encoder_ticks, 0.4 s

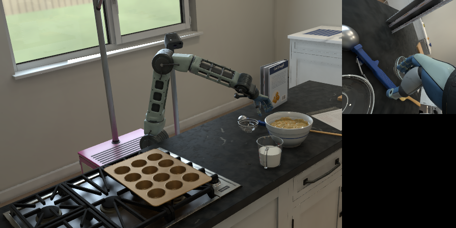R joints -27 7 14 107 35 36 -90, 681 355 967, 35 5 -93, -16 99 -1, 55, tips 13 5 105, 17 73 106, 4 74 106, -10 75 102, -23 76 91. Camera 2001 -1278 1780, -74 57 -36, 63 77 -8
1746,2130,2208,3263,2451,2454,1022,55,13,5,105,17,73,106,4,74,106,-10,75,102,-23,76,91

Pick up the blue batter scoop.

1743,2129,2216,3263,2461,2485,1025,56,13,5,105,17,73,106,4,73,106,-10,75,102,-23,76,92
